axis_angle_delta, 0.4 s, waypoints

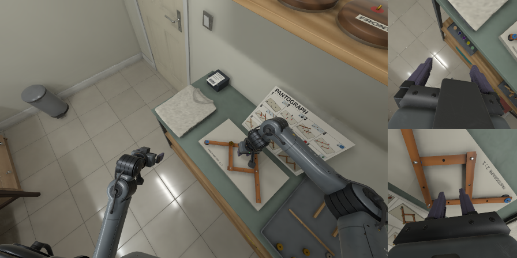R 491 -194 103, 1 0 -100, -23 97 -1, 34. L 368 260 157, 47 2 -88, 1 -100 -2, 94. Base. Camera 220 14 860, 42 10 -90, 23 -97 0

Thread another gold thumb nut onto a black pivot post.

right position: -10.8 -9.8 0.0; rotation: 0.01 0.04 1.00 23.5
left position: 0.0 0.0 0.0; rotation: 0.74 -0.45 0.50 0.1
base: 0.0 0.0 0.0
